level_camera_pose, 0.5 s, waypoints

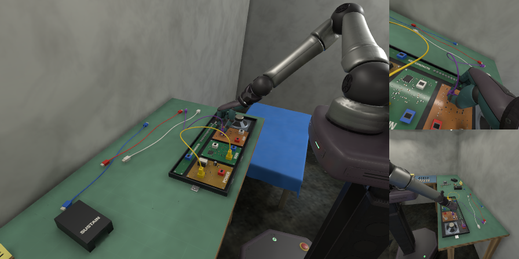R 139 503 820, -13 97 -21, -89 -2 46, 1, tips 15 34 125, 16 57 126, 6 44 65, -10 42 58, -22 41 53. Base. Camera 557, 2 53 85, 100 -4 0
R535626455487597479411498546001t500500500i500500500m500500500r500500500l500500500 B500500500

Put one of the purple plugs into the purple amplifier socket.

R535624455499600508410496543000t501507498i501493498l501500499
